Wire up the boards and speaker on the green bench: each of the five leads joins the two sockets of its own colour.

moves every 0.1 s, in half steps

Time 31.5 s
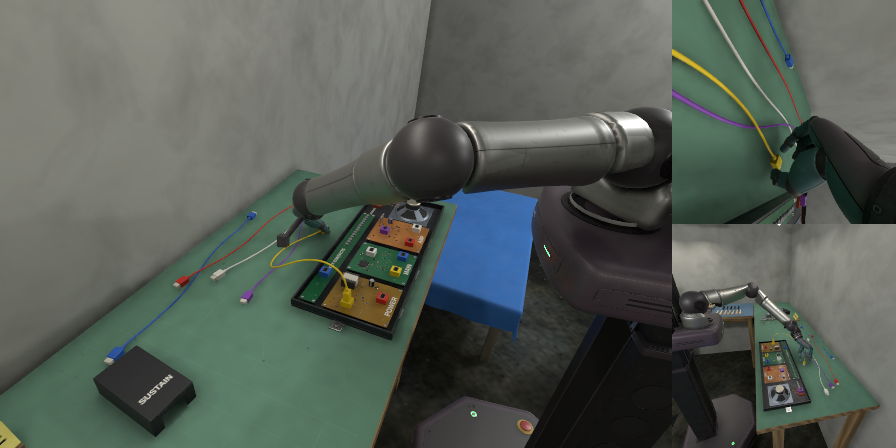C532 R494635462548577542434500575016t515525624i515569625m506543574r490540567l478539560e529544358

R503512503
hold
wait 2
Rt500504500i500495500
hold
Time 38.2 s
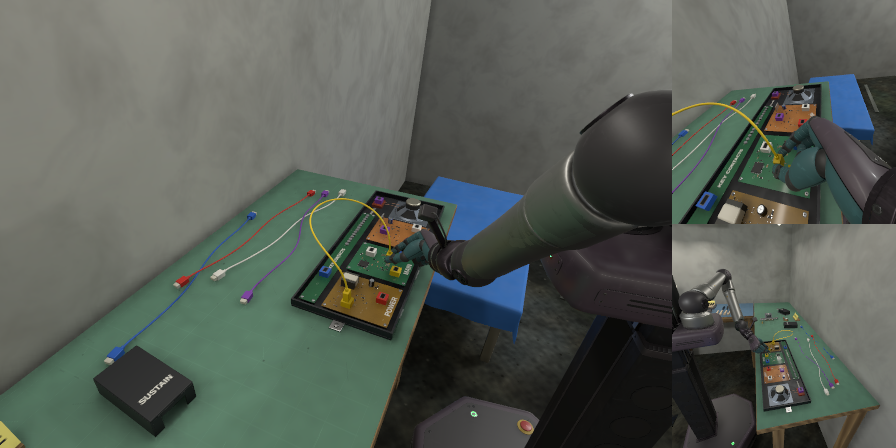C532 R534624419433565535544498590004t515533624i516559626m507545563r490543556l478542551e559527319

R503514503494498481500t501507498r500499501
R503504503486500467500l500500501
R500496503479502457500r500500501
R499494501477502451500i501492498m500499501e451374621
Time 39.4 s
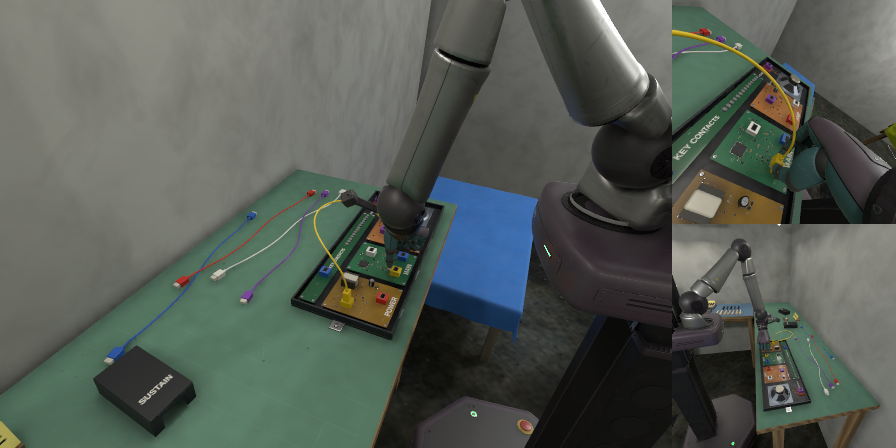C532 R534626419497600506544496589004t515532624i516559626m507544566r490542558l478541553e546491380

R512486495500498503500t500507499
R519488494505500512500t501507499i501493498
R521494494505500512500
R519498494
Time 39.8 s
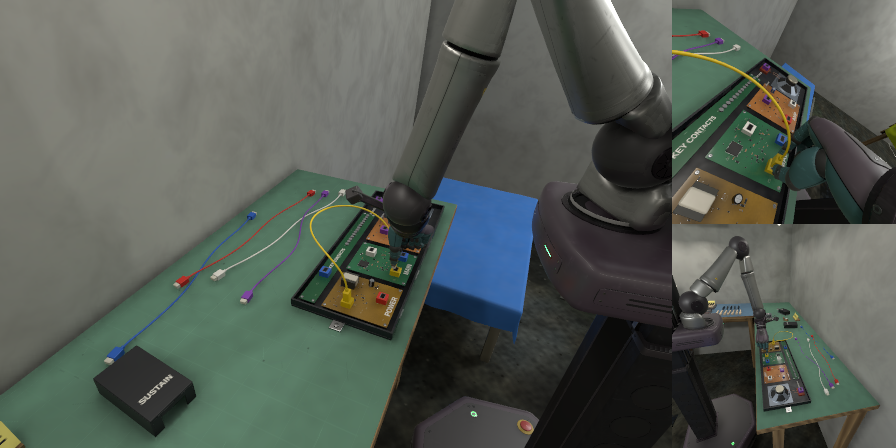C532 R537624418493599508544496590004t515532625i516559626m507544566r490542559l479540553e548489377

R513500496501500504500
hold
hold
hold
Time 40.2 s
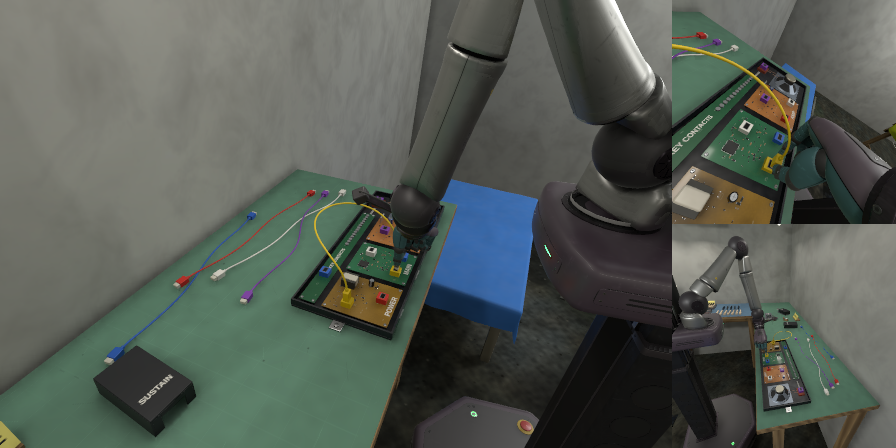C532 R538624417492599508544496590004t515532625i516559626m507544566r490542559l479540553e548489376

hold
hold
R503500500504502504500
R504502502505506509500
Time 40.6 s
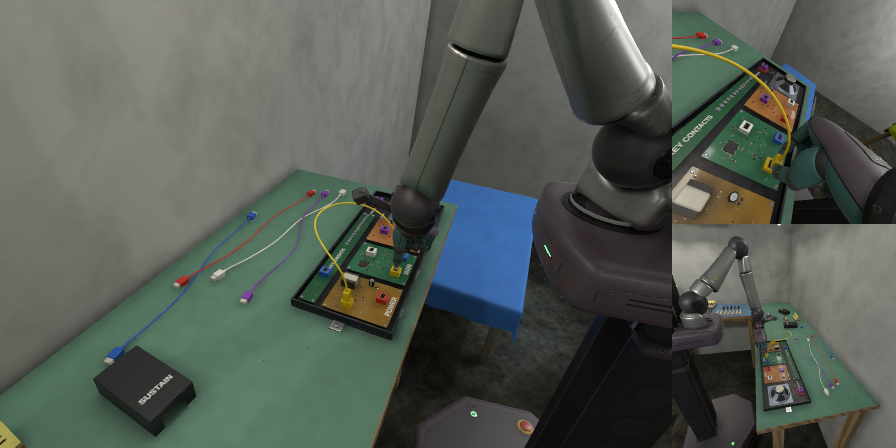C532 R538624417492599509544496590004t515532625i516559626m507544566r490542559l479540553e548489375

R504506502
R503508503
R503508503501502501500
R503506503
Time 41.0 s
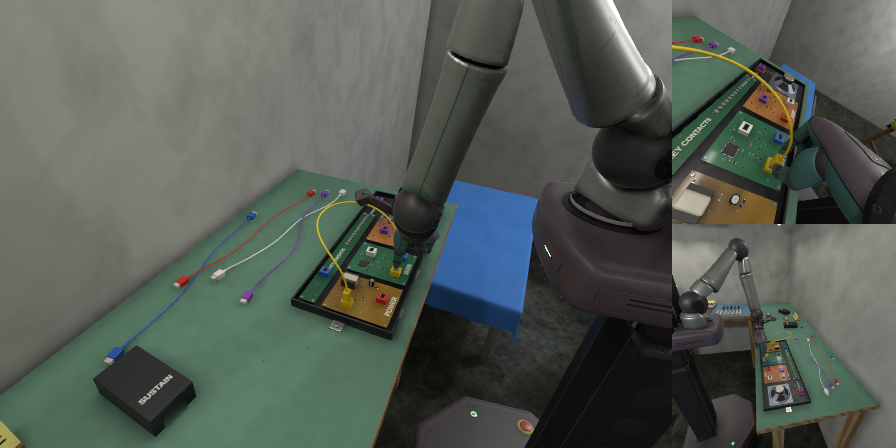C532 R538625418488599511547496588004t515532625i516559626m507544566r490542559l479540553e547490373

R501506501t501508498
R500504500t501509497i501491497l500501499
R500504500t502510497i502490496m500501499r500500499
Rt501511497i502488496m500501498r500501498l500501498
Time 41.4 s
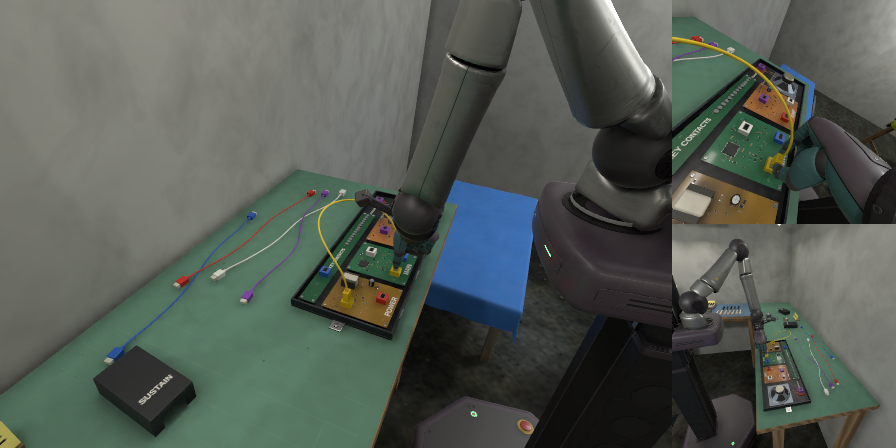C532 R538626418488599512547495588003t515533624i516559626m507544566r490542558l478541553e547491373

R501504501t501512497i502487496
Rt501514496i502486495m500500498
Rr500500499
Rt501513496
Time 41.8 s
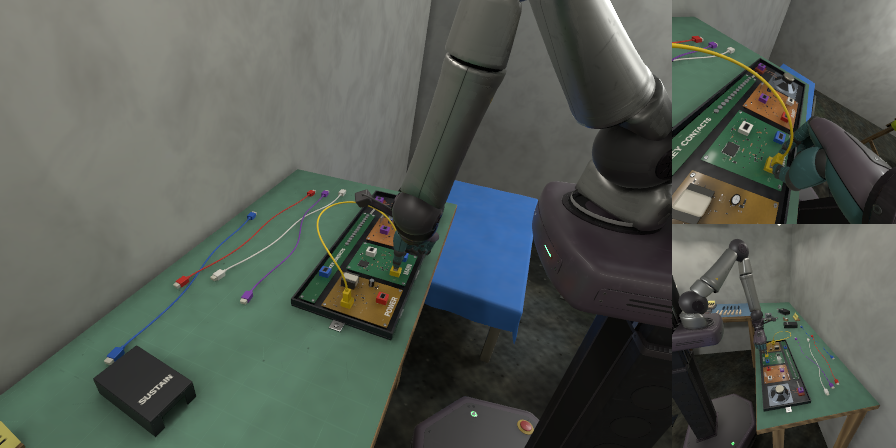C532 R538626418488599512547495588003t515533624i516559626m507545563r490543557l478541551e547491373

hold
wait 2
R501506501t503522492i504478491m500500501
R501510501500504500500t505534484i507467483r500500501
R500512503500500500500t505536482i507464480
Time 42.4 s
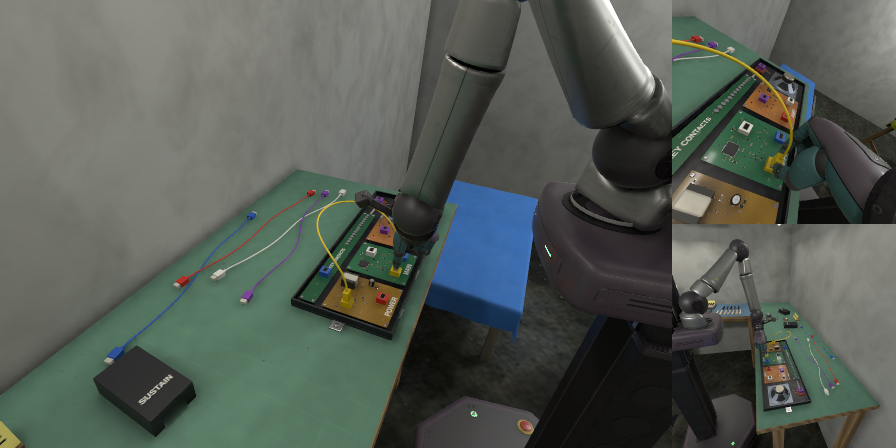C532 R538626418488599512548495588002t515534624i516558626m507545564r490543556l478541551e546491373

R498512504503492500500r500500499
R500512506501488499500m500500499
R500512506496494501500i507463479
R500514506494506503500
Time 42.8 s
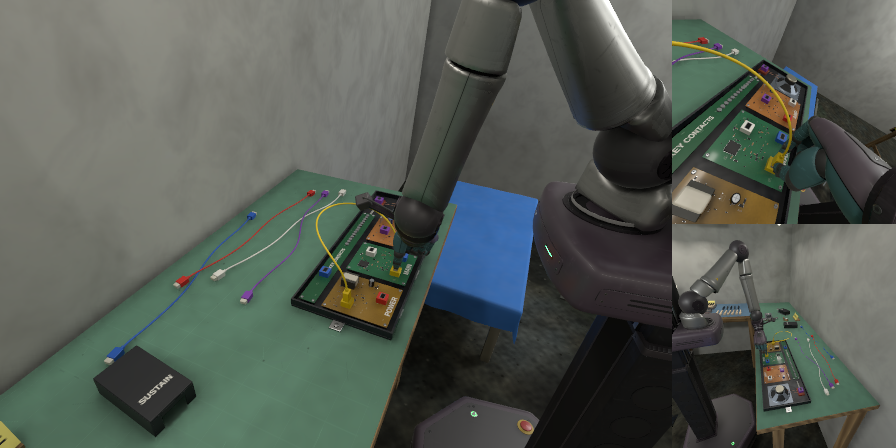C532 R538627418488599512544495590002t515535624i516559626m507545563r490543556l478541551e546492372

R497512503499520501500
R497512500500528500500
R499514499497532500500
R499514499497526500500
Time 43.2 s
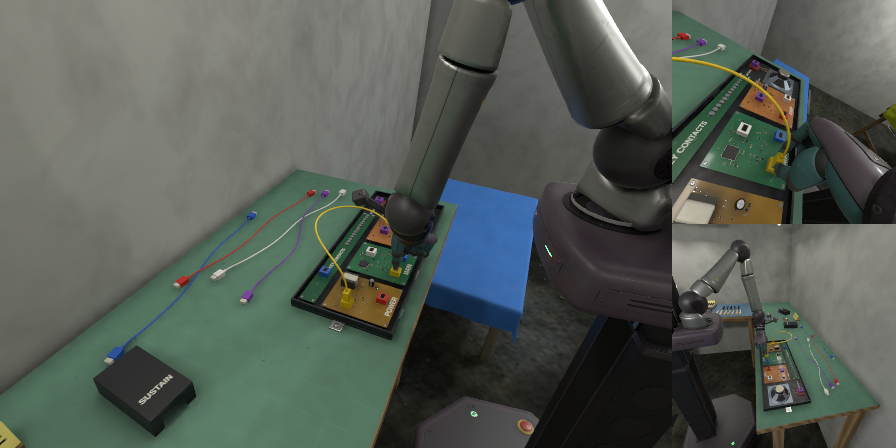C532 R537627418489599512556496583001t513535623i516559626m507545563r490543556l478541551e545492376

R499514499503516497500
R499514499504500496500
R500514500501486499500
R501514504499480501500
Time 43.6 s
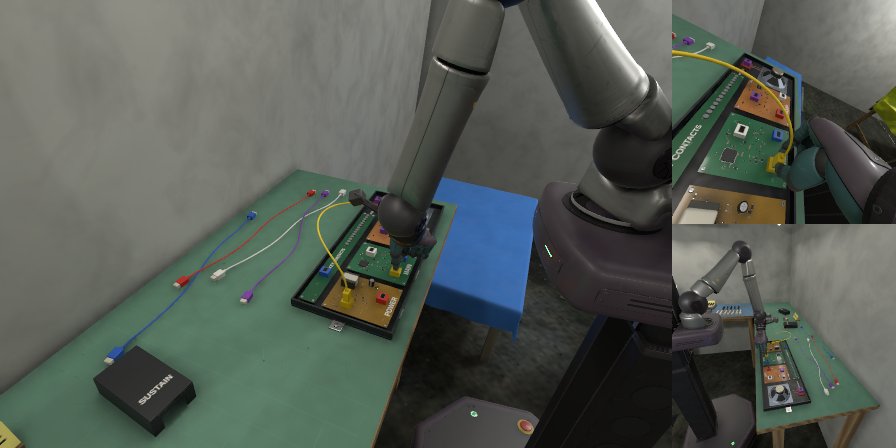C532 R537627418490598514560494580001t512536623i516559626m507545563r490543556l478541551e544493377

hold
hold
hold
hold
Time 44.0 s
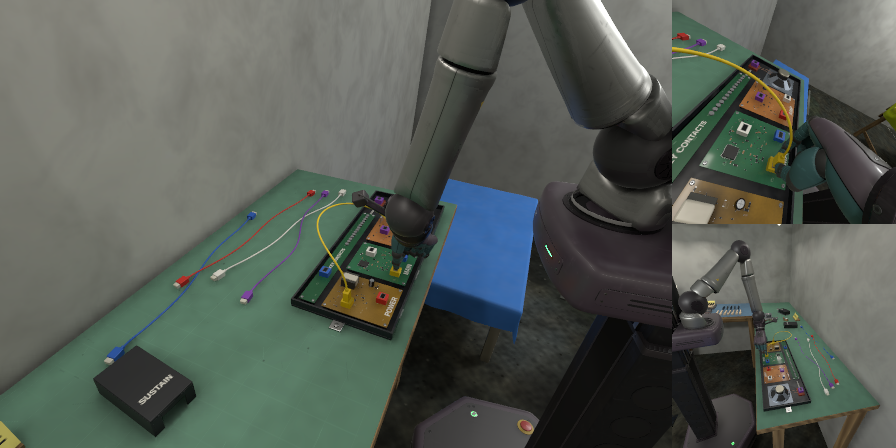C532 R537627418489598513554495584001t513535623i516559626m507545563r490543556l478541551e545492376

R499514501497506500500
R497514500497520500500
R497516497501526499500
R496518496509518495500
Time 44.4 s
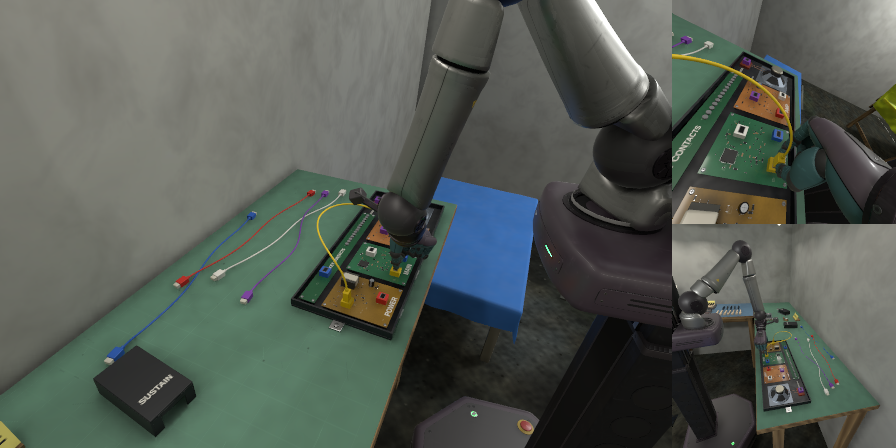C532 R537627418490598514562495578001t512536623i517559626m507545563r490543556l478541551e544492378

R499518496510500493500
R500512500506480497500
R501512504501466499500
R503514506503458497500
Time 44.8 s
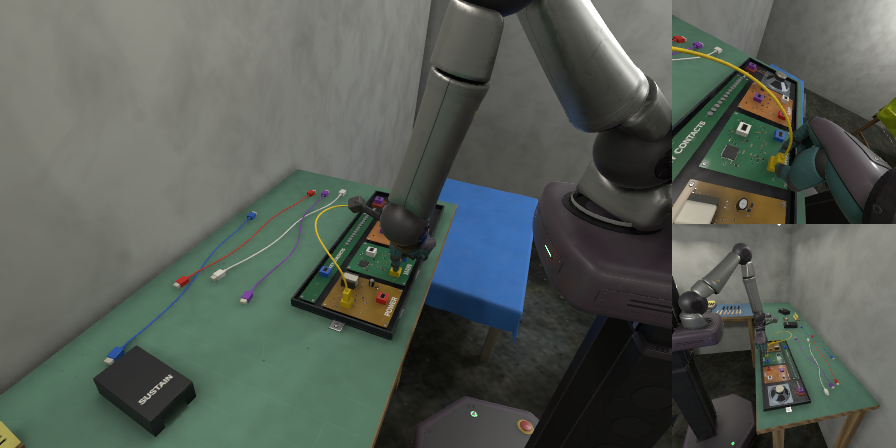C532 R537628418491598518553490584001t513535623i516559626m507545563r490543556l478541551e543495374

R501516507500464497500
R500516508493478501500
R498516507491498502500
R497516503497518503500
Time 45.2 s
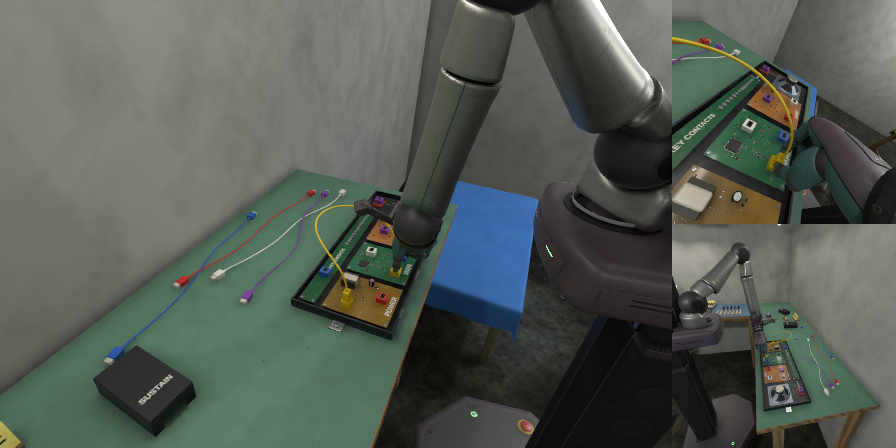C532 R537628418489598514544492589002t514534623i516558626m507545563r490543556l478541551e544494372

R497516500503524500500
R497516500501518499500
R499516501
hold
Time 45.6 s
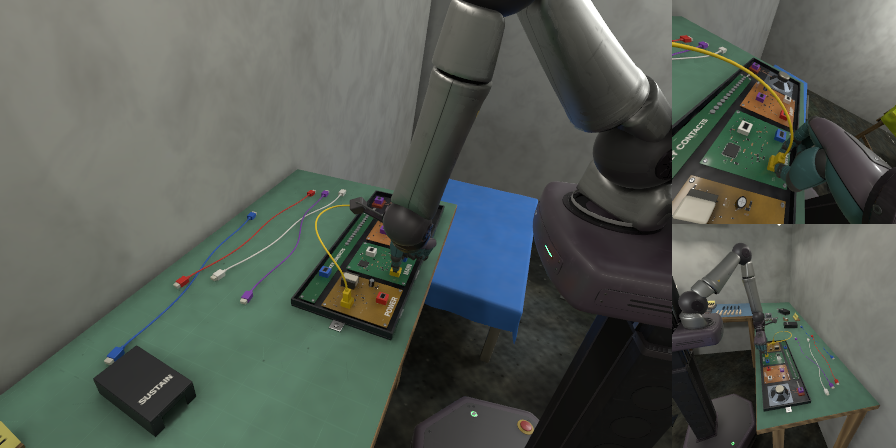C532 R537628418491598517553491584001t513535623i516558626m507545563r490543556l478541551e543495374

hold
R500502503500500500500
hold
R500498503
R499494501
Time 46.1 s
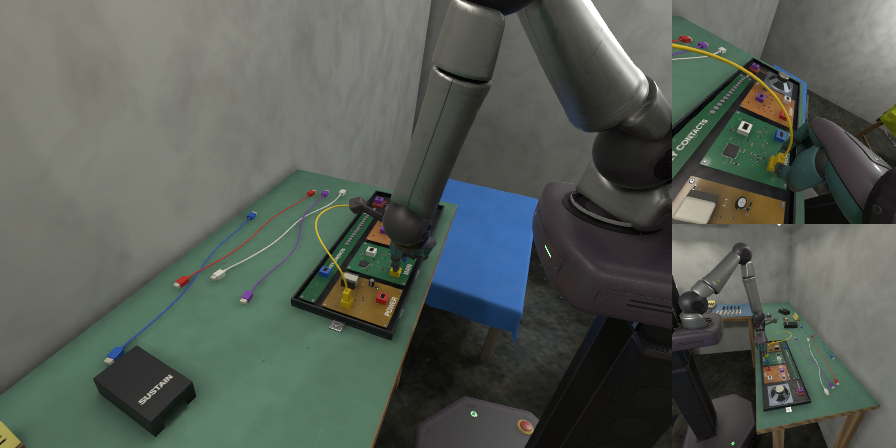C532 R537628418491598517553491584002t513535623i516558626m507545563r490543556l478541551e543494375

R500494503
R500494503
hold
hold
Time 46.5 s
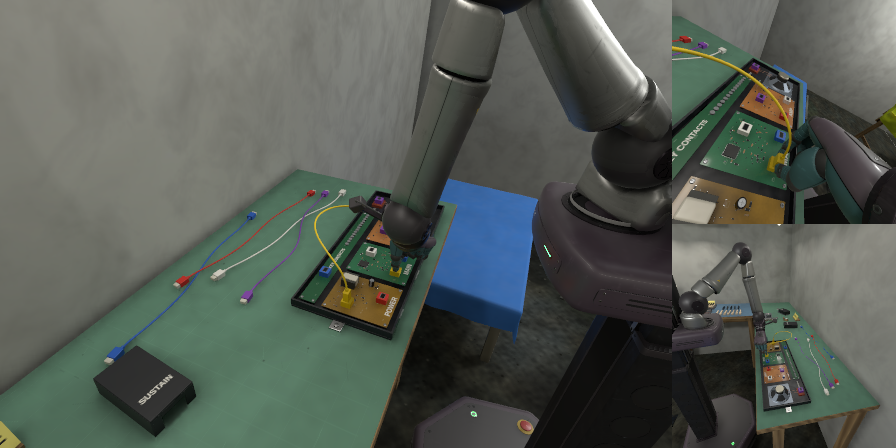C532 R537628418491598517553491584002t513535623i516558626m507545563r490543556l478541551e544494375

hold
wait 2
R503498500
hold
hold
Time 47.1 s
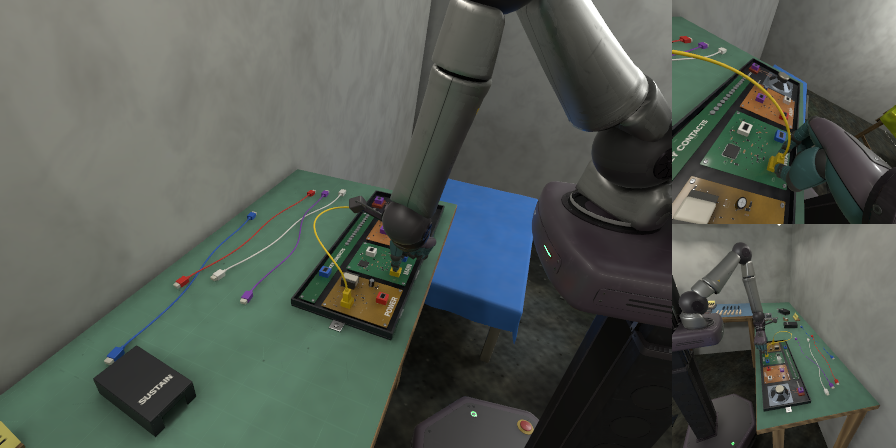C532 R537628418491598517553491584002t512534623i516559626m507545563r490543556l478541551e544494375

R501498501
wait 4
Rt505526489i505473487
Rt501508498i501492498
R501496501t500499500i500501500
Rt500497500i500503500
R501498501t501495499i500505499m500500501r500500501
Rt502491500i499509499m500500502r500497503l501498503
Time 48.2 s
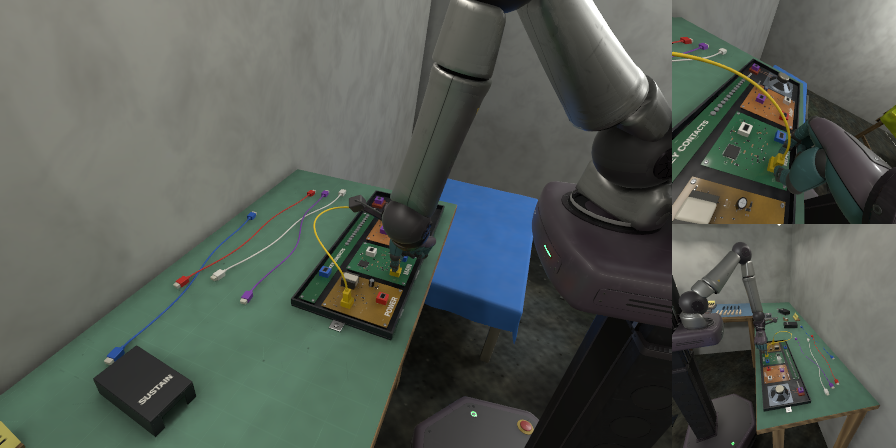C532 R537627418491598517553491584009t513530623i516563626m507545563r490542556l478541551e544494375

Rt502493501m500499507r500498506l501498506
Rt502497501i500504500m499500506r500499504l500499504
Rm499500506r500500503l500500502
Ri500499500m500500502r500500502l500500502
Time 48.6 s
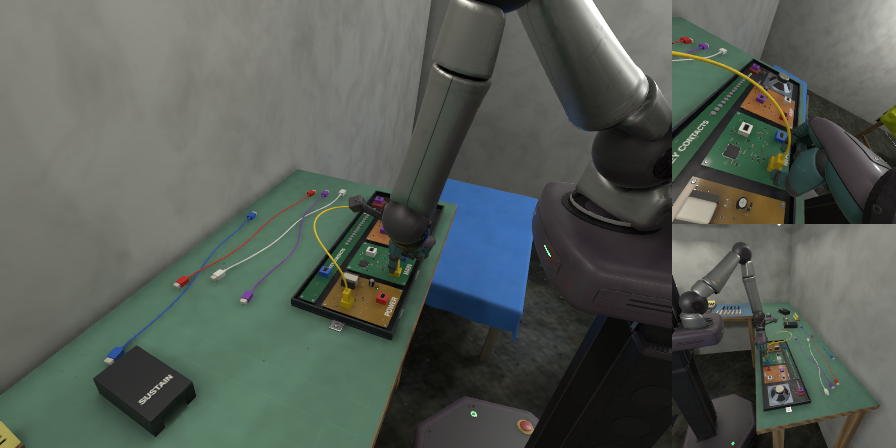C532 R537627418491598517553491584017t515525624i516570625m506544570r490541561l478540556e544494375

Rm500500502r500500502
R506496500m500500502r500500502
R509490498r500500502l500500502
R517474495m500500502r500500502
R523458490m500500502r500500502
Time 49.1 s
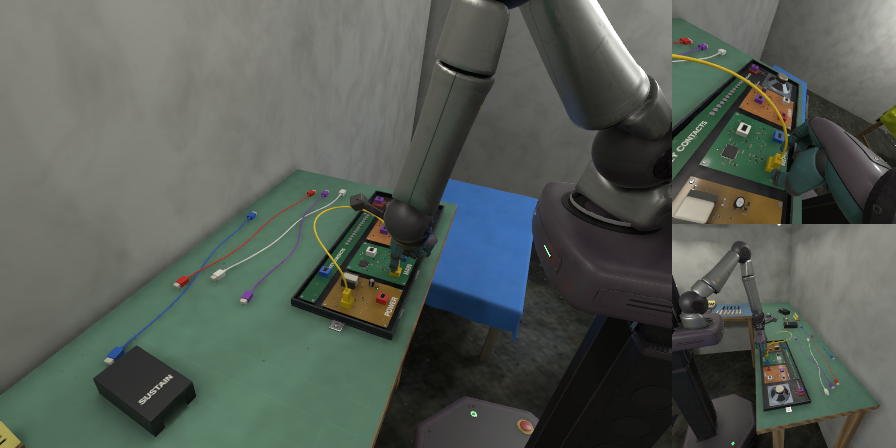C532 R538626417491598517553491584016t515525624i515569625m506544573r490540565l478539559e545492375

R519436480l501500501
R506418468
R489402456
R475390449
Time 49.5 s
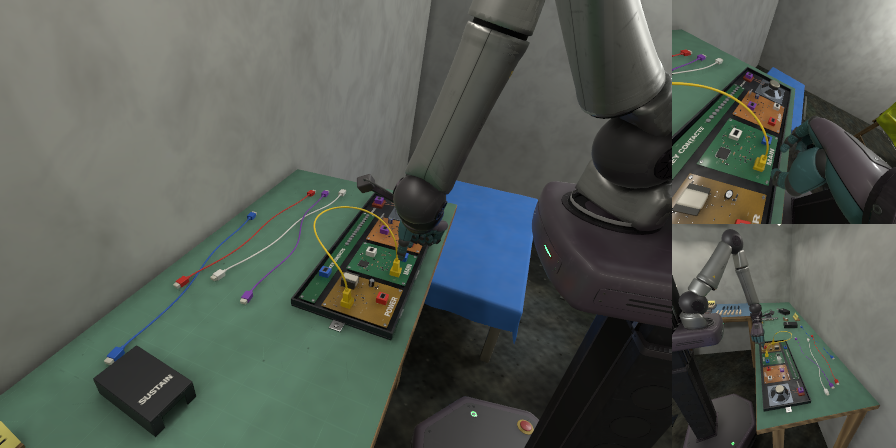C532 R539613412490598517553491584016t515525624i515569625m506544574r490540566l479539560e556481376

R471382448
R472384452
R480404464
R487430477
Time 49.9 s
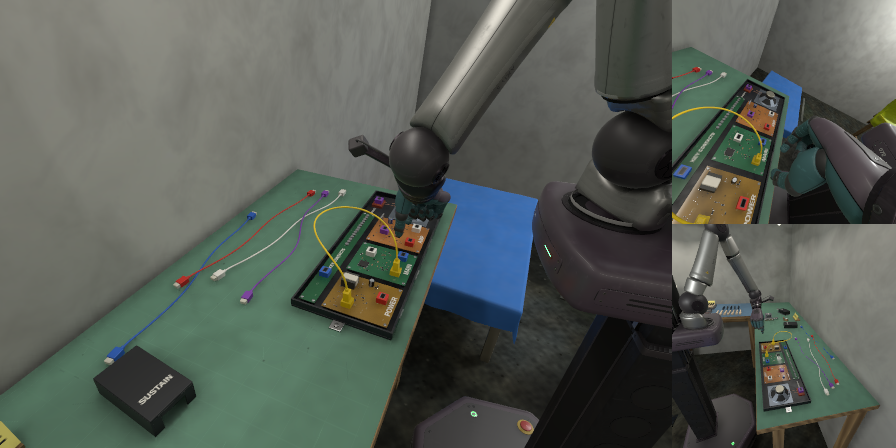C532 R534595404490598517553491584016t515525624i515569625m506544574r490540566l479539560e571471378

R492462488
R497482497
hold
hold
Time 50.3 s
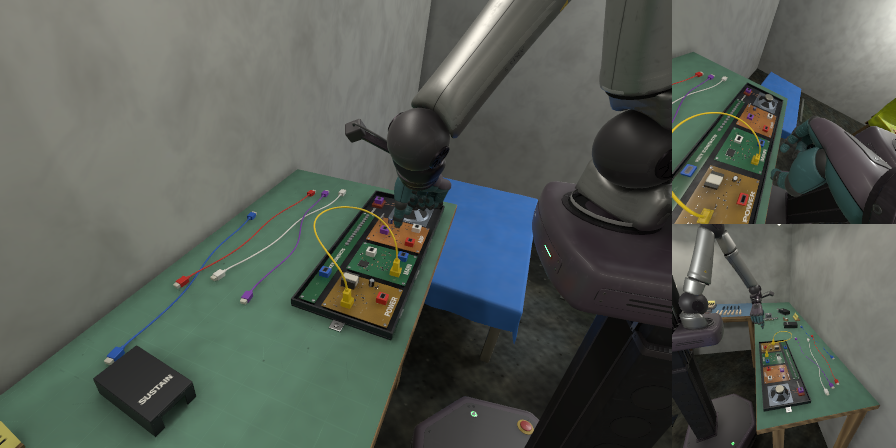C532 R533589402491598517553491584016t515525624i515569625m506544574r490540566l479539560e575469379

hold
R499500501499494499500e502500493
R490500501499484499500
R479500501499468496500
R469500502499454496500
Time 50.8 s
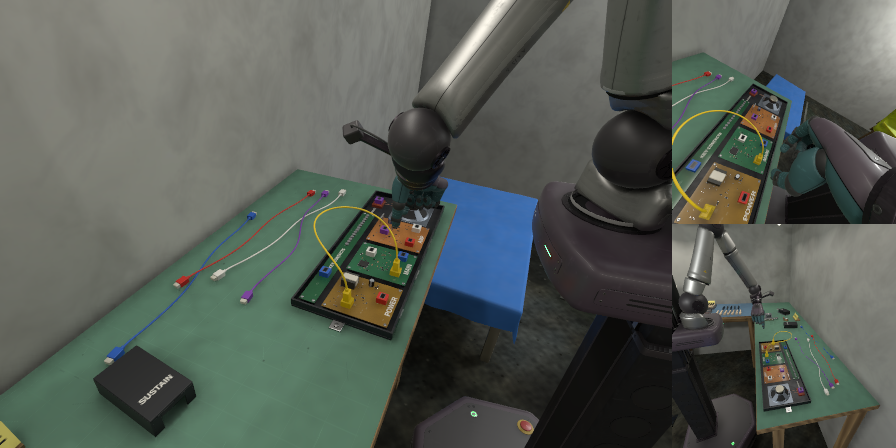C532 R531589402491598515545491589016t515525624i515569625m506544574r490540566l479539560e575469378

R460502501499442493500
R455502501499434493500
R452500501498432491500
R452500501498432491500
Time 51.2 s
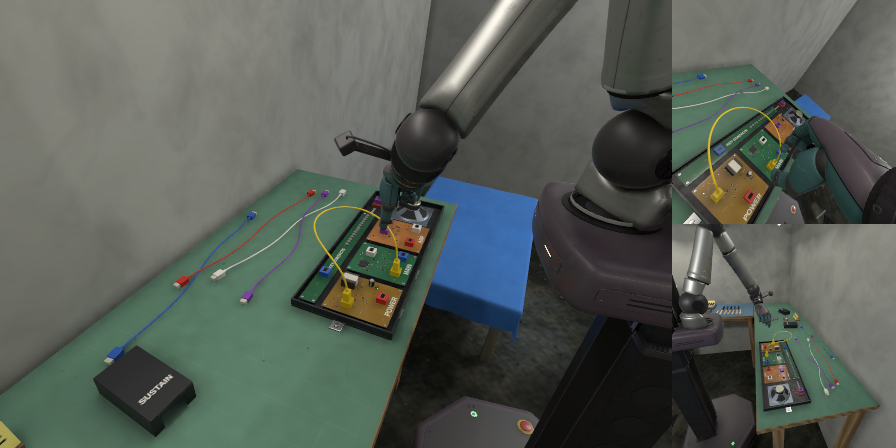C532 R523589402490599511510490599016t515525624i515569625m506544574r490540566l479539560e576468379

R453500502499432493500
R455502501499432493500
R452500501497432494500
R452500501496432493500
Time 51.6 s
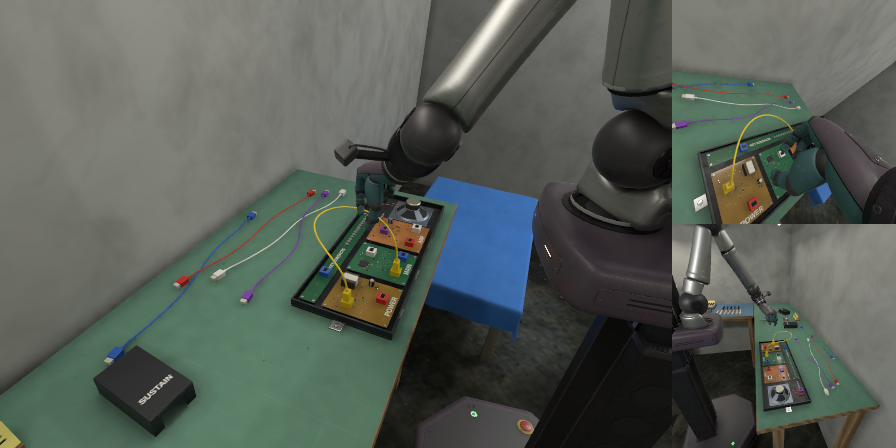C532 R514590402492600506469492595016t515525624i515569625m506544574r490540566l479539560e578467381

R452500501498432491500
R452500501499432493500
R452500501499430493500
R449502501497430494500
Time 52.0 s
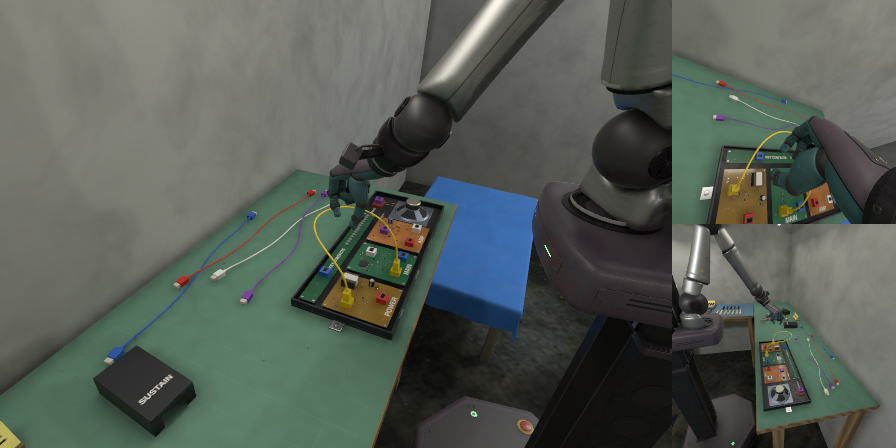C532 R505590401496600502433496574016t515525624i515569625m506544574r490540566l479539560e578467385

R446506501493434495500
R443510501490440498500
R443520503483456505500
R443530503476472509500
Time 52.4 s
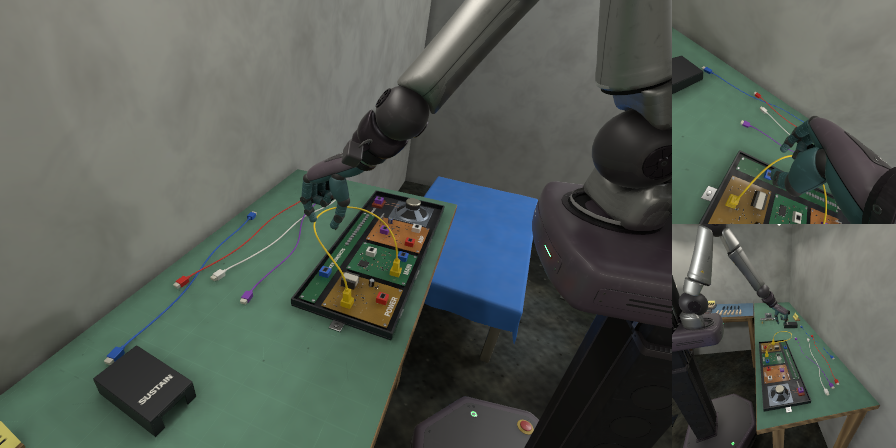C532 R495592401498600496411500545016t515525624i515569625m506544574r490540566l479539560e574469389

R445536505468482510500
R439540505463490513500
R432542506458494517500e469586694
R425544507455496519500e476614699
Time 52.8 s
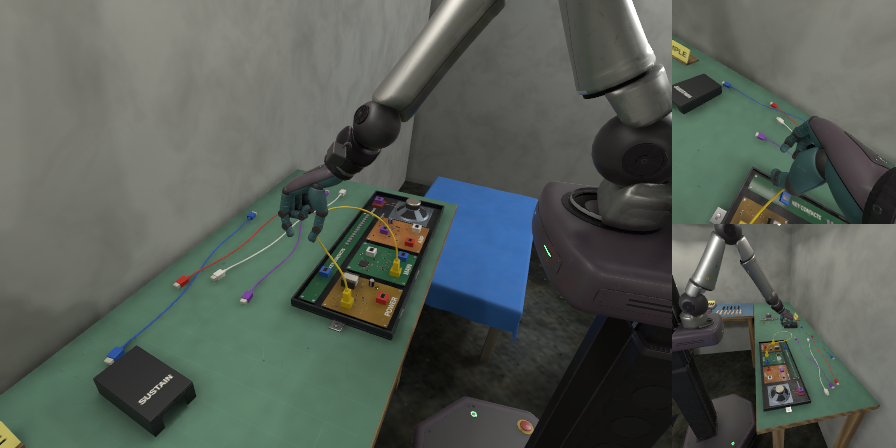C532 R485600401494597477407503536016t515525624i515569625m506544574r490540566l479539560e566478414

R416550506450496522500e483648700
R411558506445496523500e491684696
R411566506445496523500e499714675
R415576508450498522500e507730643
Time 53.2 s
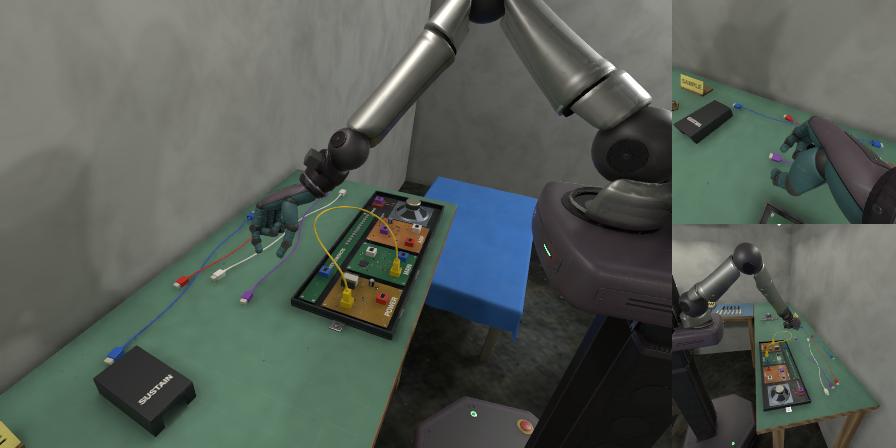C532 R470610400485585449405502531016t515525624i515569625m506544574r490540566l479539560e563506445

R436584507461500517500
R459588505474502510500
R480578502487502507500
R493560498
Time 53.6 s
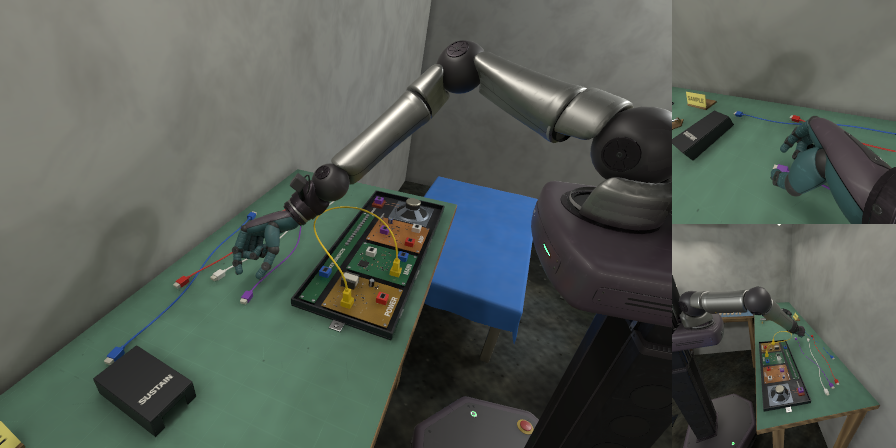C532 R461624401480573435405501530016t515525624i515569625m506544574r490540566l479539560e564537458

R499536499
hold
hold
hold
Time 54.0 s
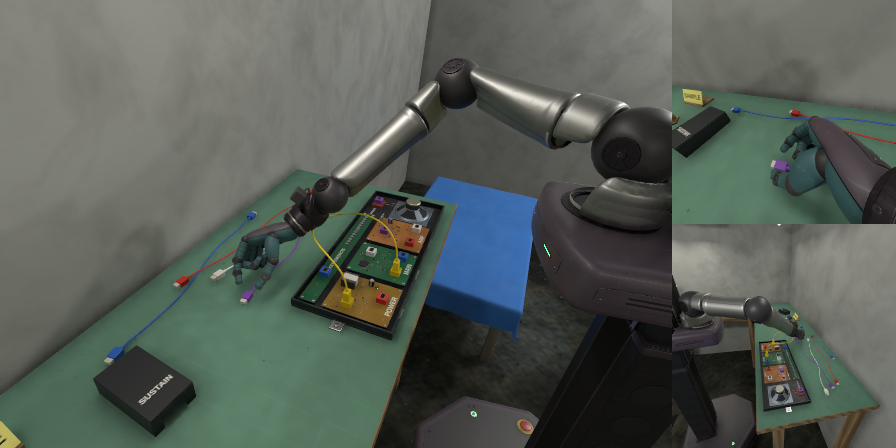C532 R460629401479572434405500531016t515525624i515569625m506544574r490540566l479539560e564543459

hold
hold
hold
R500498497
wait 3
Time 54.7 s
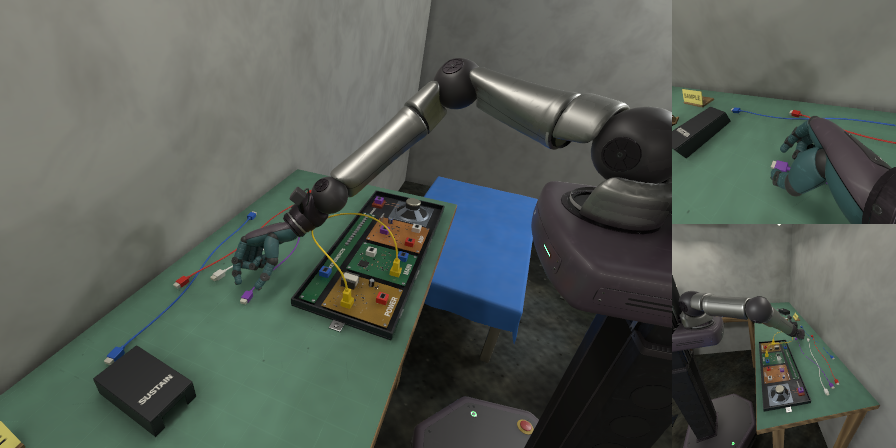C532 R460629400479572434405500531016t515525624i515569625m506544574r490540566l479539560e564543459

R501506501
R500516503
R498528504
R498536504
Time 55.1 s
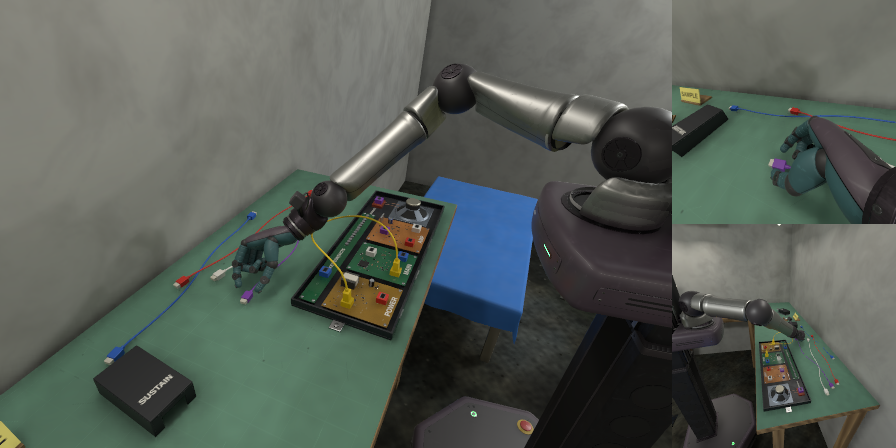C532 R460632401479572434405500531016t515525624i515569625m506544574r490540566l479539560e564545459

R499532501
R500526500
hold
hold
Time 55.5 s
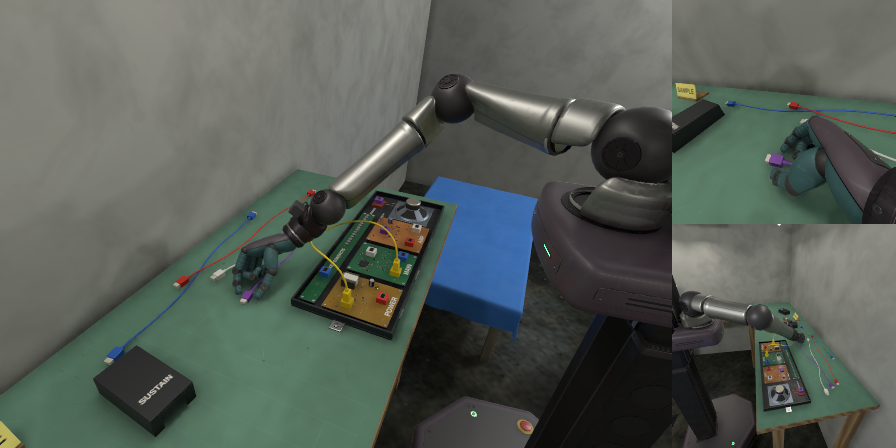C532 R460636401479572434405500531016t516525624i515569625m506544574r490540566l479539560e564550459

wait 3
Rt500504500i500495500
hold
Rt499505500i500495500
Rt499504500i500494500
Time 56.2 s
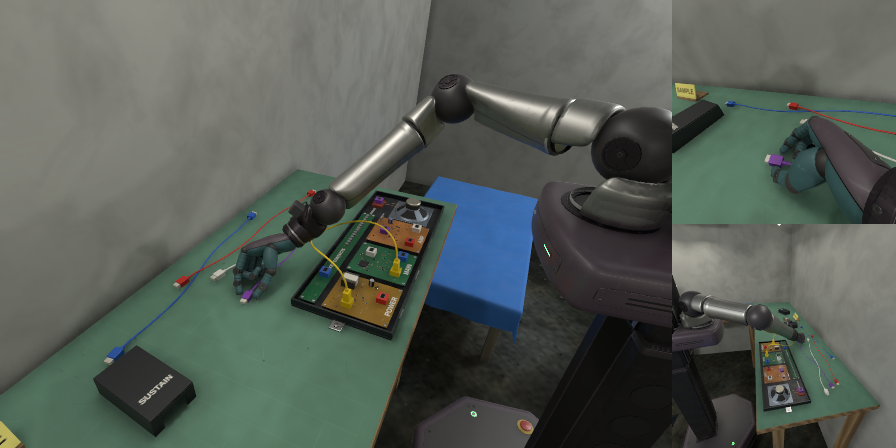C532 R459636401479572434405500531011t516529624i515566626m506544574r490540566l479539560e564551459

Rt499504500i500494500
Rt499504500i500493500
Rt500505500i501492499
Rt500505500i501491499
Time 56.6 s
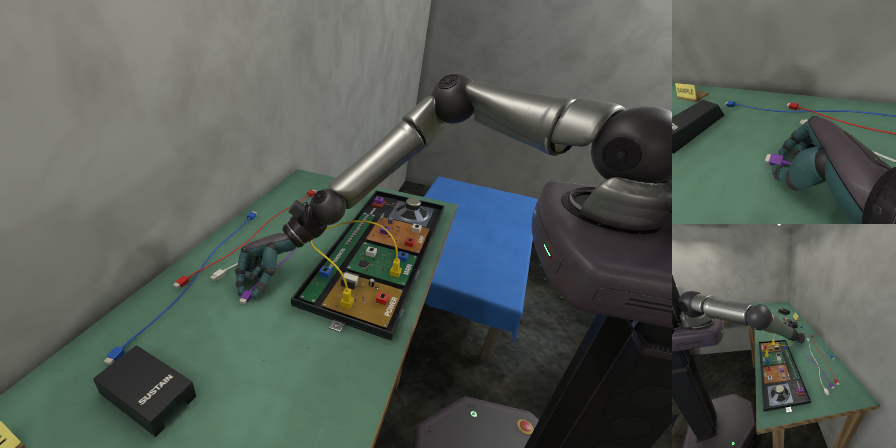C532 R459636401478572434405500531005t515532625i516561626m506544574r490540566l479539560e564551459

Rt500503499i501494498
R503502497t500509497i502489496m500500498r500500498l500500498
Rt501516494i503483493m500500497r500500497
Rt501518493i503481493m500500497l501500497
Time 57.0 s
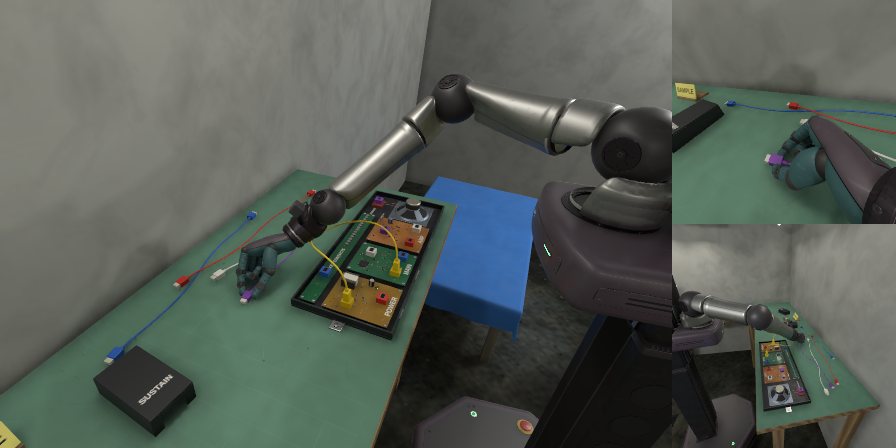C532 R460636401479572434405500531003t516533624i516559626m506544572r490540564l479539558e564551459

R501496499t500517494m500500497r500500497
R501486499m500500497r500500497l501500497
R501468499t500514495i502485494m500500497r500500497
R501448499t501509498i501490497m500500497r500500497l500500498
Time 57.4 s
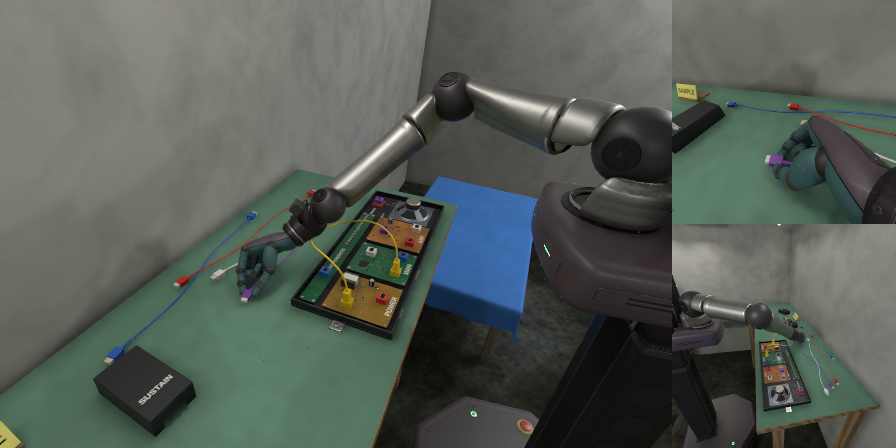C532 R460634401479572434405500531003t515533624i516558626m506544569r491540561l479539555e564549459

R501448499t501508498i501492497m500500497r500500497l500500498
R501464499m500500497l500500498
Rm500500497r499501498l500501498
Rm500501498
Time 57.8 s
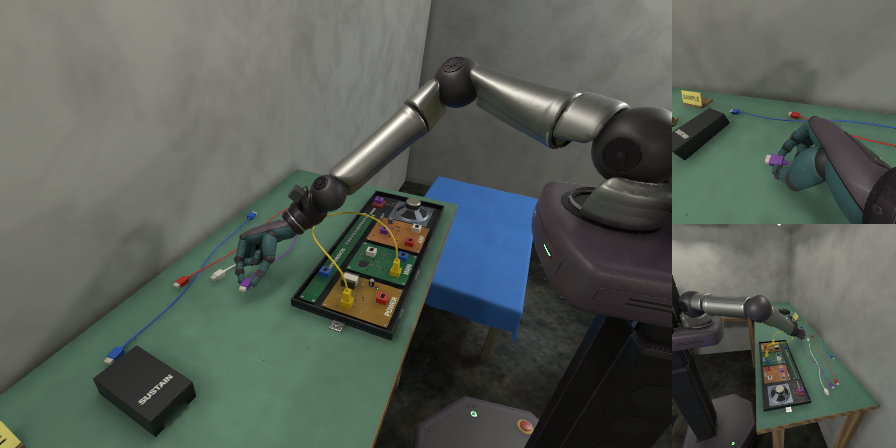C532 R460628401479572434405500531004t515532624i516559626m507544565r490540558l479540553e564542459

hold
Rt502509498r500502499l500501499
R504496502
R511486506506496500500
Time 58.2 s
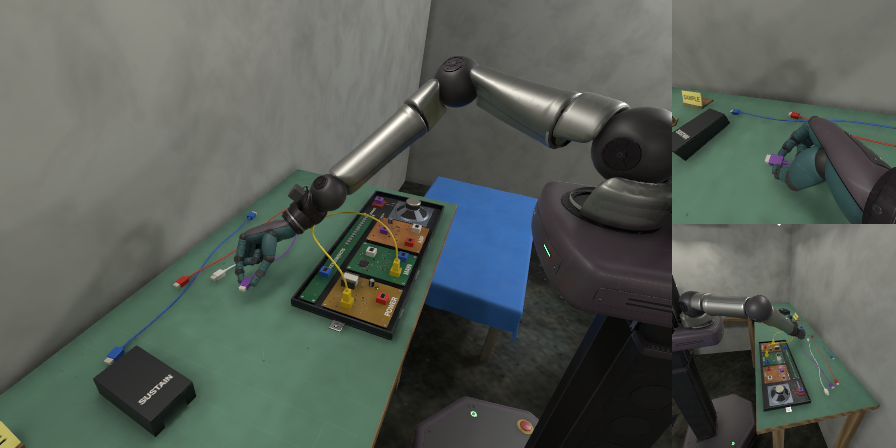C532 R460628401479572434405500531004t516532624i516559626m507545564r490542557l478541551e564542459

R519468515511490498500
R534442528521480497500
R549420539531470496500
R563410548543462499500t501511497i502489497m500500499
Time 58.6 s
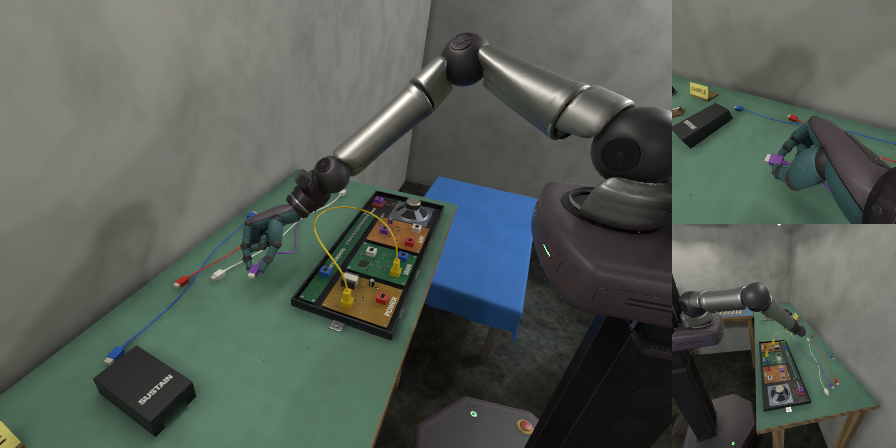C532 R465620405486579441402499521004t516532625i516559626m507545564r490542556l478541551e566528457

R571410554550456501500t501513496i502488496
R576416555554454505500t501515495i502486495r500501499
R577422554553452508500t501516494i502484494
R576426553552452509500t502518494i503482494
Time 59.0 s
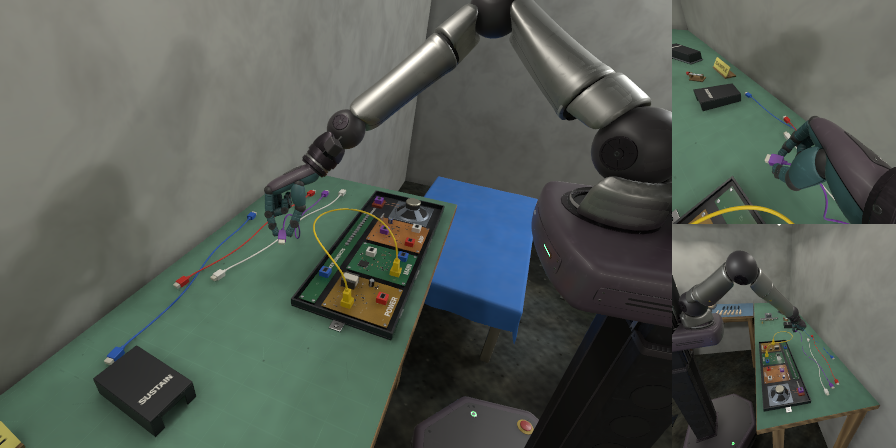C532 R476607415496592462400494498004t516533624i516559626m507545563r490543556l478541551e575506453

R576430553551454508500i503482493
R577434554552454509500t502518494
R580440554552454512500
R585462557550454516500
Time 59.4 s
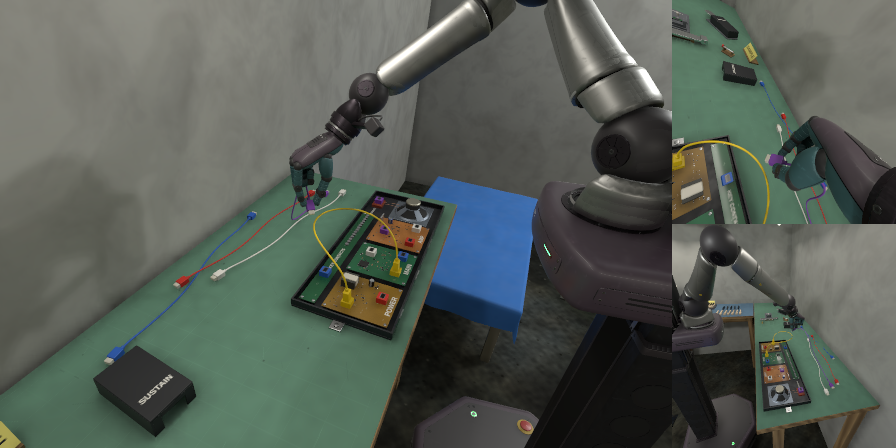C532 R491594427496600495407494465003t516533624i516558626m507545563r490543556l478541551e589493450

R592490562546454523500
R599522569541454530500
R603544574538452536500t502516494i503484494
R603554574538452538500t501511497i502489497m500500499
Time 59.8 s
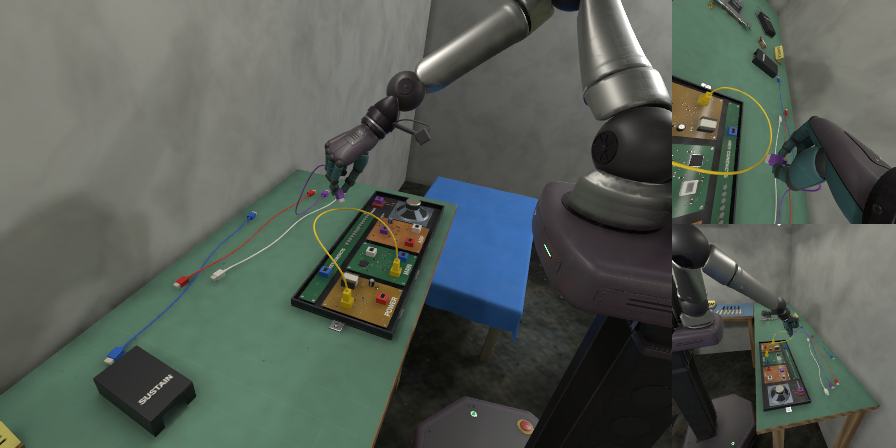C532 R506596439478596518421493439003t516533624i516559626m507545563r490543556l478541551e611498458

R602558572537454540500t501509498i501492498
R602560572537454540500i501491497
R600562573537454540500m500500501
R591564566533460535500
